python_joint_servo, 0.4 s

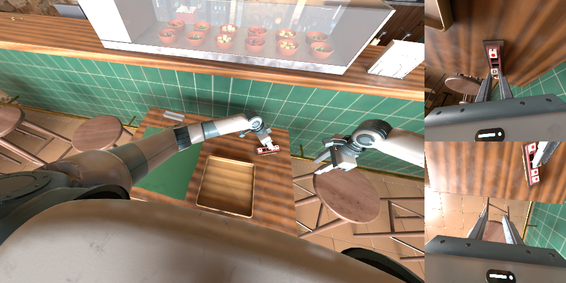R joints 76 69 -99 118 -105 73 -36, 475 -399 932, 0 0 -100, 100 -3 0, 44. L joints 48 2 -69 73 57 -58 -4, 602 -214 845, 10 -58 -81, 90 40 -18, 19. Torso joints 832. Base. Camera 123 12 1543, 52 12 -85, 23 -97 0
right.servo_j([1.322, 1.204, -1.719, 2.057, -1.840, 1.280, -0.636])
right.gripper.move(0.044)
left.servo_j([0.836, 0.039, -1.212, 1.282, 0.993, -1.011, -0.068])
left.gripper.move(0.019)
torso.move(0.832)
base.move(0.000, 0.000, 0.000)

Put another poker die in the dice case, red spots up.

left.servo_j([0.829, 0.041, -1.211, 1.275, 0.996, -0.998, -0.080])
left.gripper.move(0.011)
